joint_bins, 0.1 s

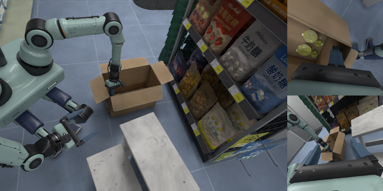R joints 8 29 2 122 82 58 38, 331 -7 598, 19 95 -25, 87 -28 -40, 94. L joints 44 55 -6 103 64 22 47, 182 358 255, 9 -36 -93, -36 -88 30, 0. Torso joints 22. Camera 620 -229 1259, -20 57 -80, 86 48 13

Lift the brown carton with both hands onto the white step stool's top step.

118 135 128 123 127 113 141 255 146 129 144 138 142 115 105 0 128
